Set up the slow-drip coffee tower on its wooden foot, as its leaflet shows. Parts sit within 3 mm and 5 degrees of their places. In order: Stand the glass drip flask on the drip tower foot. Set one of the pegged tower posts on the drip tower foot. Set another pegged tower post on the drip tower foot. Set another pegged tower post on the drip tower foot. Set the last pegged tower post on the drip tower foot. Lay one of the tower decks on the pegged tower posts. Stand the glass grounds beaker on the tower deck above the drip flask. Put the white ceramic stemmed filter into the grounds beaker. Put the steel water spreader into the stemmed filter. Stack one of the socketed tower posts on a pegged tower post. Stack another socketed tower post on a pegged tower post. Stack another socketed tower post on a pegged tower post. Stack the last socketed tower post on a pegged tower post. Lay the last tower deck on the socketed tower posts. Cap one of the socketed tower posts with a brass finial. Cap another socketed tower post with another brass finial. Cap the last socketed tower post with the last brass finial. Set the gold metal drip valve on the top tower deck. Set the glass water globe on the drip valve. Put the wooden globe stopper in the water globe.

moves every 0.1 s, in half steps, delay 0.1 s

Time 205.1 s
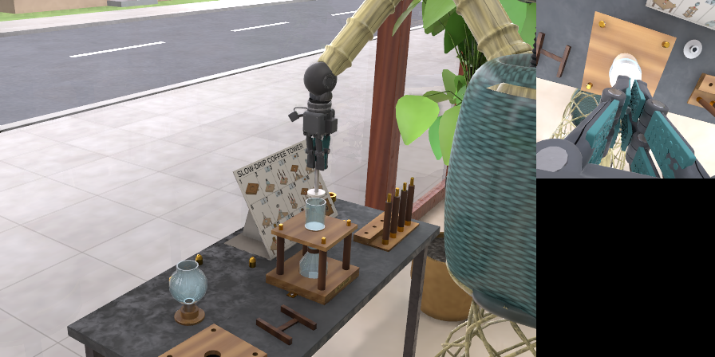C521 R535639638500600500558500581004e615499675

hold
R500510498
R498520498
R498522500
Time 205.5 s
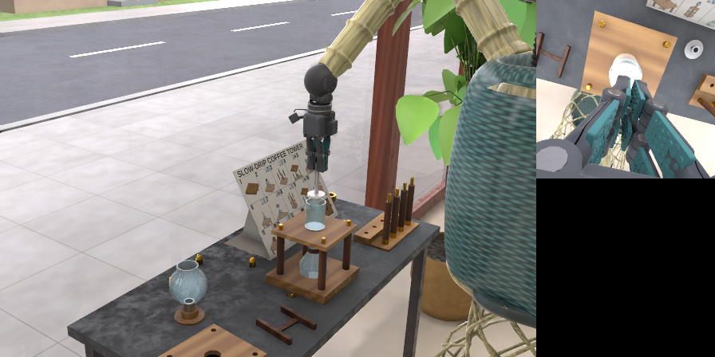C521 R535640638500600500558500581004e614500675

R500520500
R502528498
R500542498e470516500
R498552500e462522500
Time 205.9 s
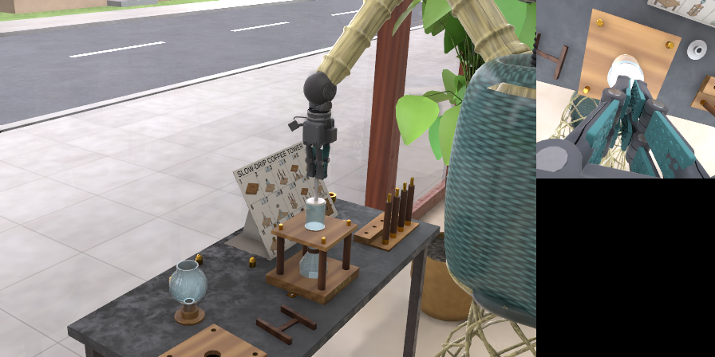C521 R535646638500600500558500581004e610501674

R500556500e460522494
R502552500e462520492
R500542498e466516492
R500528498
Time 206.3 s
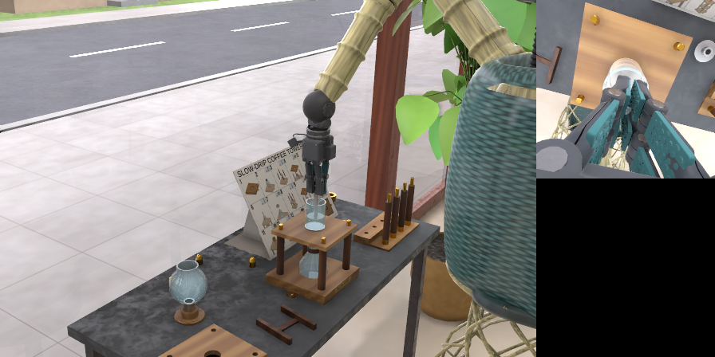C521 R535658638500600500558500581004e601506673

R500520500
R500510500
hold
hold
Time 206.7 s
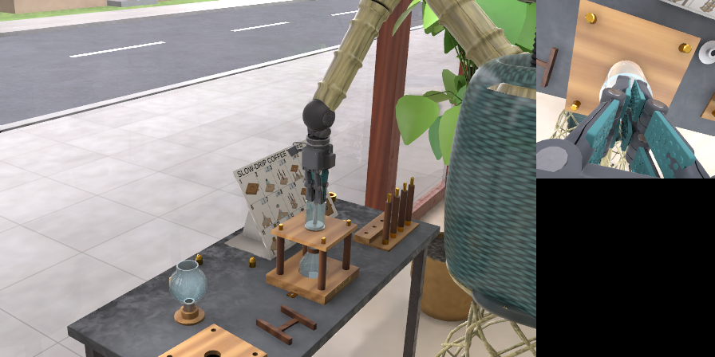C521 R535663638500600500558500581004e597508672

hold
R500500498500500500523
hold
hold
hold
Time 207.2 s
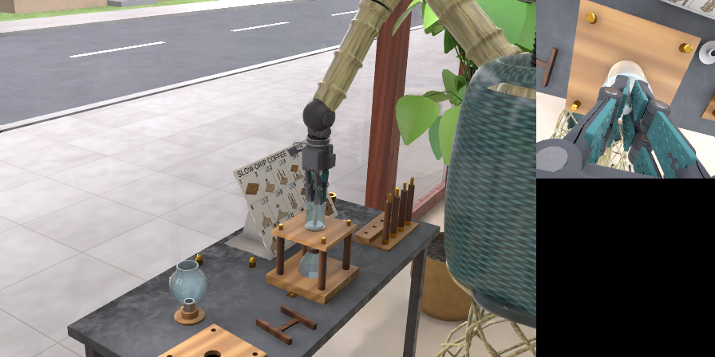C521 R535663638500600500558500581020e597508672

hold
hold
R500486500
R500460500
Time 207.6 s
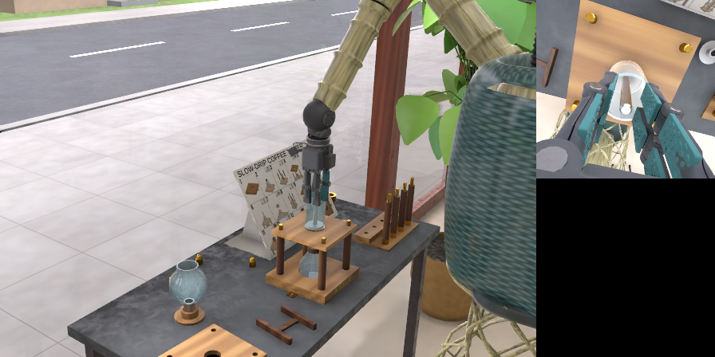C521 R535663638500600500558500581029e597508672

R502446504e545480515
R505448512e549484521
R508462531e549492527
R511484551e544502535
